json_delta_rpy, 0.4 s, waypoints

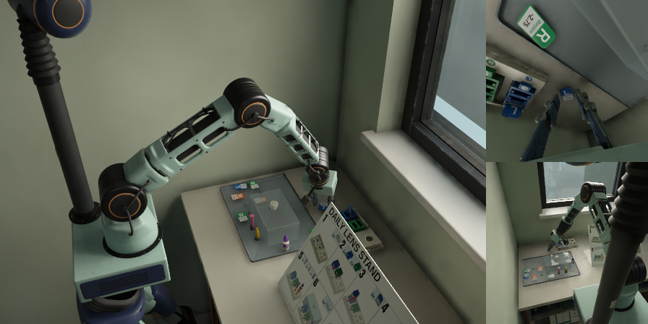R 645 177 40, 28 35 -89, -79 61 0, 38. Base. Camera 63 -978 1110, 22 79 -58, 96 -29 -4

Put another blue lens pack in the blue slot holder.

{"arm": {"position": {"x": 0.5, "y": -1.1, "z": -13.4}, "rotation": {"roll": 0.5, "pitch": 0.2, "yaw": 0.5}}, "base": {"forward": -0.1, "left": 0.0, "turn_left": 0.0}}
